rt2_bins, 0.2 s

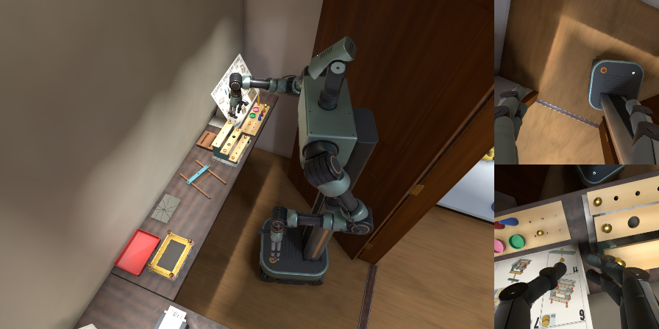R 429 -460 171, 0 0 -100, 48 88 0, 24, tips 0 -22 145, 12 20 147, -12 19 146. L 186 281 73, 0 9 -100, 3 -100 -9, 126, tips 0 75 145, 12 -74 147, -12 -74 147. Base. Camera 292 873 1513, 3 -59 -81, -100 -7 1

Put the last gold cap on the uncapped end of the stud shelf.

0 109 100 112 128 128 120 207 128 128 128 128 128 128 128 128 128 128 128 128 128 128 128 0 128 128 128 128 128 128 128 128 128 128 128 128
